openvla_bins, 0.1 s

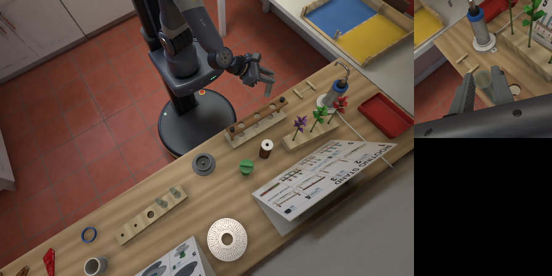R 238 -227 913, 88 17 45, 3 91 -41, 25. Base. Camera 1815, -10 -40 -91

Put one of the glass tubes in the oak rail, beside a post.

130 131 127 128 128 128 47 128 128 128
